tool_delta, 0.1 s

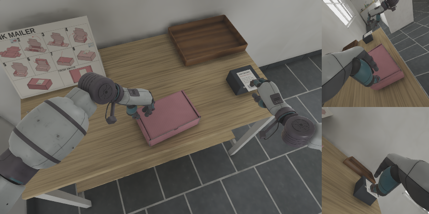R 405 711 493, 0 73 69, -28 -66 70, 14, tips 22 34 153, 23 82 154, 9 54 93. L -68 714 378, 1 100 0, -89 0 -45, 16, tips 22 -40 153, 30 -76 154, 6 -76 155. Base. Camera 1658, 1 87 50, 100 -1 0

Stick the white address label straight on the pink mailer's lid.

R468475499487495511500t500500500i500500500m500500500 L500500500500500500499t500499499i500500500m500500500 B500500500
